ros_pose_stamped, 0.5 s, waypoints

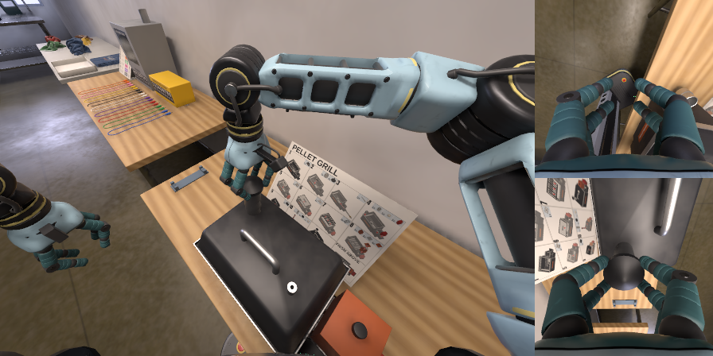R 403 39 349, 0 0 -100, -71 70 0, 37, tips 20 -26 130, 19 27 130, -19 26 131, -19 -26 131. L 292 390 266, 0 0 -100, 86 -51 0, 27, tips 18 22 131, 19 -22 131, -19 -22 131, -19 22 131. Base. Head 0 47. Camera 133 2 660, 68 0 -73, 0 -100 0
right_pose: {position: {x: 0.4027, y: 0.0390, z: 0.3494}, orientation: {x: -0.385, y: 0.923, z: 0.000, w: 0.001}}
right_gripper: {position: 0.0372}
right_thumb: {thumb_x: 0.0198, thumb_y: -0.0263, thumb_z: 0.1296}
right_index: {index_x: 0.0186, index_y: 0.0271, index_z: 0.1303}
right_middle: {middle_x: -0.0186, middle_y: 0.0258, middle_z: 0.1306}
right_ring: {ring_x: -0.0186, ring_y: -0.0257, ring_z: 0.1305}
left_pose: {position: {x: 0.2918, y: 0.3899, z: 0.2663}, orientation: {x: -0.869, y: -0.494, z: 0.002, w: 0.000}}
left_gripper: {position: 0.0273}
left_thumb: {thumb_x: 0.0182, thumb_y: 0.0217, thumb_z: 0.1306}
left_index: {index_x: 0.0186, index_y: -0.0218, index_z: 0.1309}
left_middle: {middle_x: -0.0186, middle_y: -0.0220, middle_z: 0.1306}
left_ring: {ring_x: -0.0186, ring_y: 0.0220, ring_z: 0.1308}
base: {forward: 0.0000, left: 0.0000, turn_left: 0.000}
head: {pan: 0.001, tilt: 0.820}

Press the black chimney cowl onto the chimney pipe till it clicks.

right_pose: {position: {x: 0.4019, y: 0.0391, z: 0.3500}, orientation: {x: -0.384, y: 0.923, z: -0.001, w: 0.001}}
right_gripper: {position: 0.0425}
right_thumb: {thumb_x: 0.0197, thumb_y: -0.0298, thumb_z: 0.1298}
right_index: {index_x: 0.0186, index_y: 0.0305, index_z: 0.1304}
right_middle: {middle_x: -0.0186, middle_y: 0.0293, middle_z: 0.1307}
right_ring: {ring_x: -0.0186, ring_y: -0.0292, ring_z: 0.1307}
left_pose: {position: {x: 0.2915, y: 0.3901, z: 0.2663}, orientation: {x: -0.869, y: -0.495, z: 0.001, w: 0.000}}
left_gripper: {position: 0.0276}
left_thumb: {thumb_x: 0.0182, thumb_y: 0.0216, thumb_z: 0.1306}
left_index: {index_x: 0.0186, index_y: -0.0217, index_z: 0.1310}
left_middle: {middle_x: -0.0186, middle_y: -0.0219, middle_z: 0.1307}
left_ring: {ring_x: -0.0186, ring_y: 0.0222, ring_z: 0.1308}
